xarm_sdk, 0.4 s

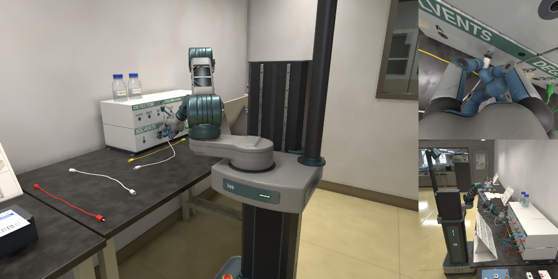R -187 -615 868, 4 -69 -73, -94 23 -26, 0, tips 0 -26 160, 4 0 151, 0 -13 138, 23 0 98. Base. Camera 811 331 1250, -80 -53 -29, -55 84 -2
arm.set_servo_cartesian([-187.4, -614.6, 868.1, -160.1, -39.4, -116.6])
arm.set_gripper_position(0)
arm.move_thumb(0.0, -25.8, 160.2)
arm.move_index(4.1, 0.0, 151.4)
arm.move_middle(0.0, -12.7, 138.4)
arm.move_ring(23.3, 0.0, 97.9)
base.move(0.0, 0.0, 0.0)

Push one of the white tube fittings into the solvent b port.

arm.set_servo_cartesian([-185.6, -617.3, 867.3, -160.6, -39.5, -119.5])
arm.move_thumb(0.0, 3.9, 144.9)
arm.move_index(-9.6, 0.0, 140.6)
arm.move_middle(0.0, -5.7, 144.5)
arm.move_ring(23.3, 0.0, 97.8)
base.move(-0.1, 0.0, 0.0)
